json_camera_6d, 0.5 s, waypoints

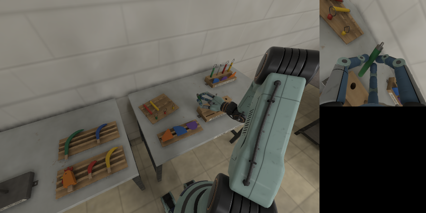R 265 -55 811, -63 -35 70, 61 -77 16, 16, tips 0 -19 146, 12 9 144, -11 9 145. Base. Camera 720, 0 -65 -76
{"arm": {"position": [0.265, -0.055, 0.811], "rotation": [-0.483, -0.524, -0.702, 0.613, -0.774, 0.156], "gripper": 0.016, "thumb": [0.000, -0.019, 0.146], "index": [0.012, 0.009, 0.144], "middle": [-0.011, 0.009, 0.145]}, "base": [0.000, 0.000, 0.000]}

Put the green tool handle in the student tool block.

{"arm": {"position": [0.311, -0.050, 0.802], "rotation": [-0.059, -0.666, -0.744, 0.934, -0.300, 0.195], "gripper": 0.001, "thumb": [0.000, -0.014, 0.144], "index": [0.010, 0.006, 0.144], "middle": [-0.009, 0.006, 0.143]}, "base": [0.000, 0.000, 0.000]}
